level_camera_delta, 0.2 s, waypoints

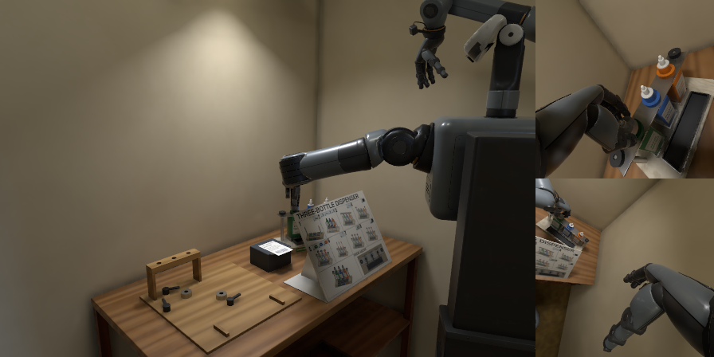R 540 -38 1250, 36 92 -18, -11 23 97, 96, tips 17 -13 122, 29 106 123, 6 107 125, -18 107 121. L 112 471 1524, -1 100 0, -13 0 -99, 30, tips 17 -22 124, 26 -69 125, 6 -68 125, -13 -42 57. Base. Camera 653, 0 23 97, 100 1 0

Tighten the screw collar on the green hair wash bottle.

R500500501t500500500i500500500m500500500r500500500 L499502501500482500502t500501500i500498500m500498500r500500500 B500500500
